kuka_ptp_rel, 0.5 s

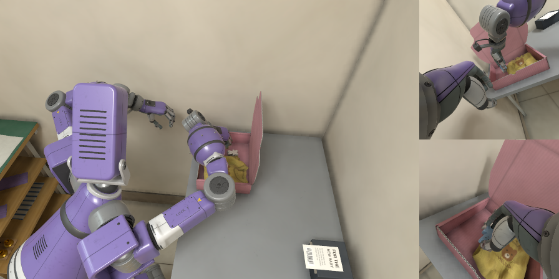R joints 136 8 -88 87 60 -92 99, 604 73 88, 5 12 -99, 94 -34 1, 39, tips 15 18 124, 21 73 126, 4 71 125, -13 66 122. L joints 129 91 -64 139 89 -59 27, 442 227 162, 25 -12 -96, -85 44 -28, 29, tips 15 -25 124, 21 -69 126, 4 -69 125, -13 -70 122. Torso joints 242. Base. Camera 119 -565 1002, 38 55 -74, 83 -56 1

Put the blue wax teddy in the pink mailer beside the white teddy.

R: PTP_REL {A1 -5.20, A2 -4.92, A3 -2.47, A4 -6.47, A5 -4.24, A6 1.97, A7 3.26}
R: GRIP(23.6)
L: PTP_REL {A1 -0.03, A2 0.12, A3 -0.03, A4 -0.03, A5 0.07, A6 0.11, A7 -0.14}
L: GRIP(29.6)
